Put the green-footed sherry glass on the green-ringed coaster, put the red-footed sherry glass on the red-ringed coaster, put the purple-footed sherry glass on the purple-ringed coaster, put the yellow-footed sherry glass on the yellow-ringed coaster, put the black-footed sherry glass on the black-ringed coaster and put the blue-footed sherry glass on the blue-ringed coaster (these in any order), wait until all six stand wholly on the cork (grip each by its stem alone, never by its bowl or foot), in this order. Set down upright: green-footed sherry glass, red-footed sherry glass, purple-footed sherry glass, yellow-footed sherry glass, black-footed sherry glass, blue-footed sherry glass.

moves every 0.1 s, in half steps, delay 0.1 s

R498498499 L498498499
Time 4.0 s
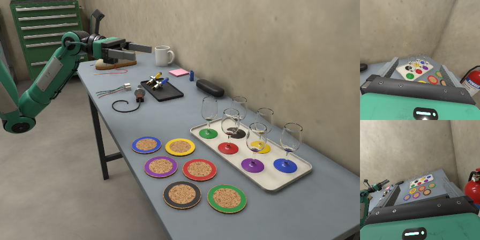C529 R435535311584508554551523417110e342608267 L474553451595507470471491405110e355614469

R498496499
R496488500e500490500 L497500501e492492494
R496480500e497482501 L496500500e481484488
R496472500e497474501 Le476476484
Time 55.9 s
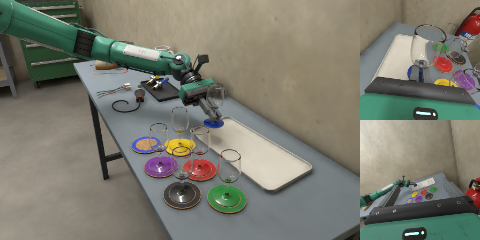C529 R435520311584508554551523417110e342593267 L525594426546544423414501450007e412559499

L403508536500514500500
L402510522500514500500
L403512510500514500500
L407514494498516499500
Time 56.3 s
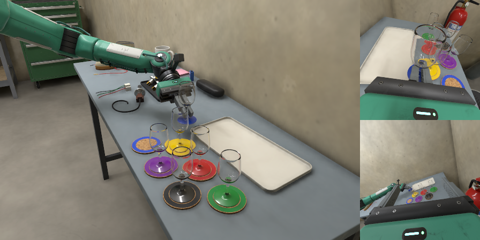C529 R435520311584508554551523417110e342593267 L502596433537544418409501459007e392559508

L411516480498516499500
L416520467500514500500
L425520461500512500500
L443518466500508500500
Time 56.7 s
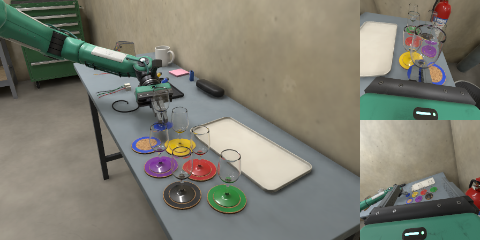C529 R435520311584508554551523417110e342593267 L486599429529544415405502468007e383561508

L459512474500506500500
L475506483
L486502492
L494500498500502500500
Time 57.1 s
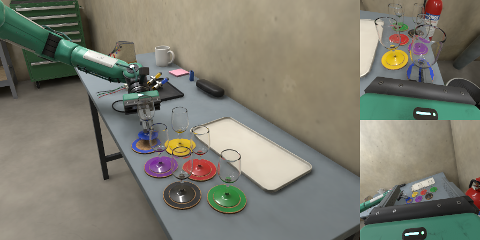C529 R435520311584508554551523417110e342593267 L477603423525544414404502473007e379562508

hold
hold
hold
L496504494
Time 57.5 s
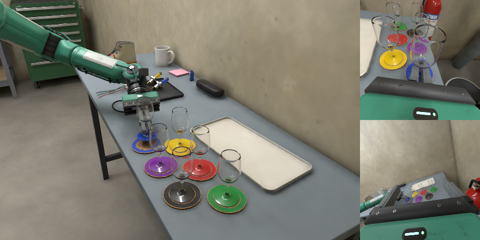C529 R435520311584508554551523417110e342593267 L477603423524544414404501474007e379562508

L495512487
L495514485
L495514485
L498512490
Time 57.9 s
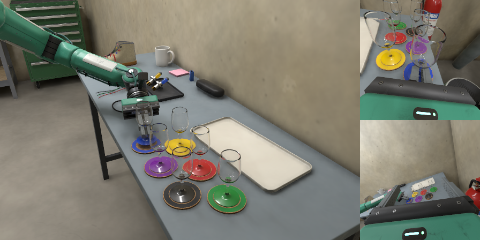C529 R435520311584508554551523417110e342593267 L476607420524544414404501473007e380564507

L498508495
L497506497
hold
L498500499
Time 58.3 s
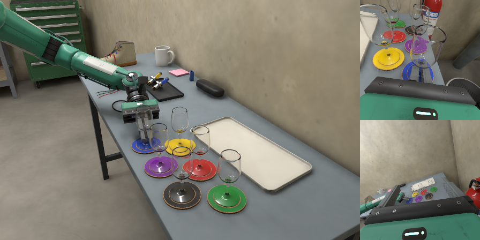C529 R435520311584508554551523417110e342593267 L476608420524544414404501473007e380565506

hold
hold
L498500499500500500537
hold
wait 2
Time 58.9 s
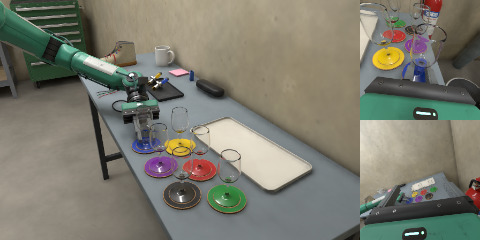C529 R436520311584508554551523417110e342593267 L476609420524544414404501473044e380565506

hold
hold
L495494507
L491488522
L486478540
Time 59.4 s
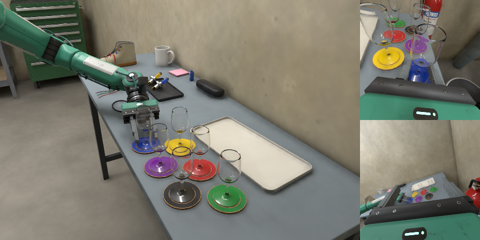C529 R436520311584508554551523417110e342593267 L476608421524544414404501473044e379564507

L482470553
L482456560500500500540
L484438560500500500540
L483424556500500500540
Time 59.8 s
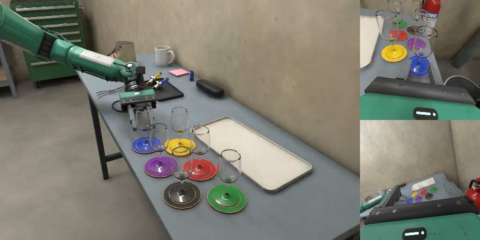C529 R435519311584508554551523417110e342593267 L473601432525544414404501473056e371559510

L485418548500500500540
L487424536500500500525
L491436527e484504498
L492454518e487520490
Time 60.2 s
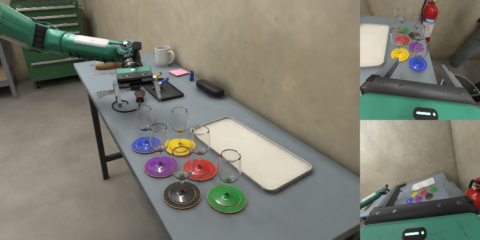C529 R435519311584508554551523417110e342593267 L470585442524545414404501473110e366555512

L494472510e492512494
L496484505
hold
hold
